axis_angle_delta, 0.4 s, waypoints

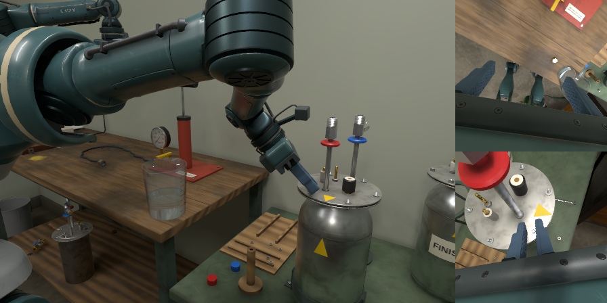R 285 -589 984, 13 -67 -73, -97 -22 3, 15. L 484 26 1175, 0 0 -100, 0 -100 0, 110. Base. Camera -316 -609 1231, 91 31 -29, 32 -95 0

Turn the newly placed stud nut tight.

right position: -0.6 -0.4 -0.1; rotation: 0.70 -0.40 0.59 0.6; gripper: 1.4
left position: 0.0 0.0 0.0
base: 0.0 0.0 0.0
